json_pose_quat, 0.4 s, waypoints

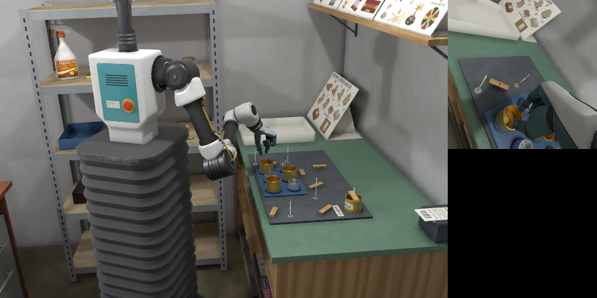R 387 -368 117, -1 0 -100, 83 -56 0, 5, tips 15 33 125, 15 61 126, 7 44 74, -10 40 66, -22 39 59. Base. Camera -1357 -824 850, 87 32 -37, 33 -94 -3
{"arm": {"position": [0.387, -0.368, 0.117], "rotation": [0.000, 0.883, 0.470, -0.003], "gripper": 0.005, "thumb": [0.015, 0.033, 0.125], "index": [0.015, 0.061, 0.126], "middle": [0.007, 0.044, 0.074], "ring": [-0.010, 0.040, 0.066], "little": [-0.022, 0.039, 0.059]}, "base": [0.000, 0.000, 0.000]}

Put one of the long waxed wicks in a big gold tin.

{"arm": {"position": [0.482, -0.303, 0.117], "rotation": [-0.002, 0.741, 0.672, -0.001], "thumb": [0.015, 0.032, 0.124], "middle": [0.007, 0.044, 0.073], "little": [-0.021, 0.039, 0.059]}}
